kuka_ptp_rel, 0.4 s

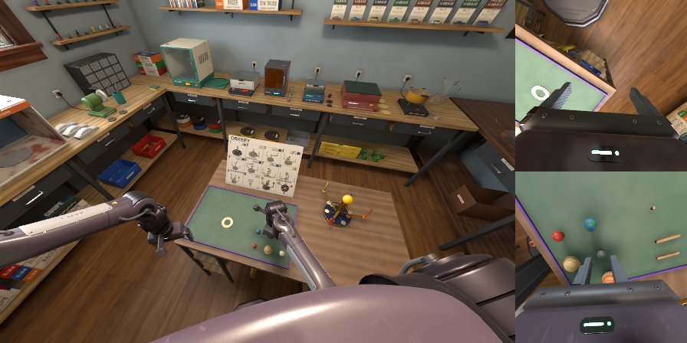R joints -4 -1 -9 85 10 -82 133, 424 -169 66, 0 0 -100, 72 -69 -1, 34. L joints 76 42 -113 87 -57 -9 135, 458 235 139, 0 0 -100, 0 100 0, 110. Torso joints 925. Base. Camera 131 -19 855, 64 -17 -75, -26 -97 0

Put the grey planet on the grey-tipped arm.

R: PTP_REL {A1 1.25, A2 -0.30, A3 0.71, A4 -5.88, A5 -2.90, A6 4.60, A7 2.28}
L: PTP_REL {A1 0.01, A2 0.07, A3 0.00, A4 0.11, A5 0.01, A6 -0.06, A7 0.03}
